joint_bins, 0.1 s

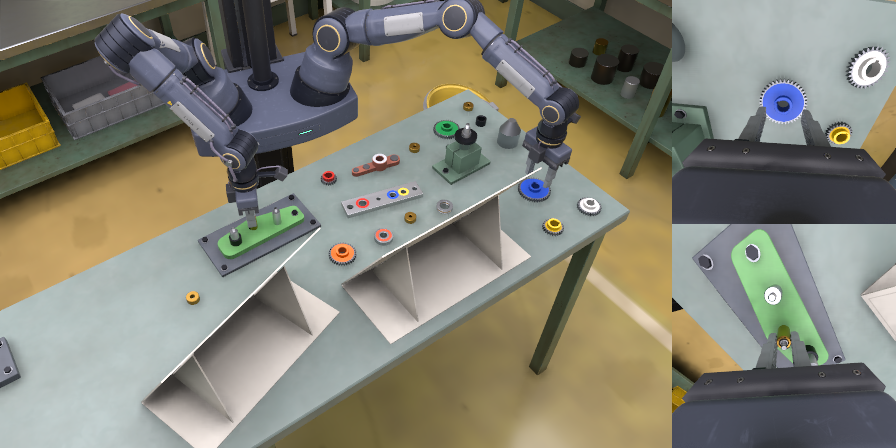R joints 9 41 21 113 -52 44 -29, 421 -153 911, 0 0 -100, 99 -17 0, 19. L joints 41 56 11 45 -27 69 -102, 533 574 908, 0 -1 -100, 96 27 0, 51. Torso joints 580. Base. Camera 1497 -267 2091, -63 19 -75, 32 95 -3

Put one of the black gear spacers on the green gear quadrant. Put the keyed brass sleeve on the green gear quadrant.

128 128 128 128 128 128 128 81 129 129 128 130 128 125 128 118 128 128 128 128
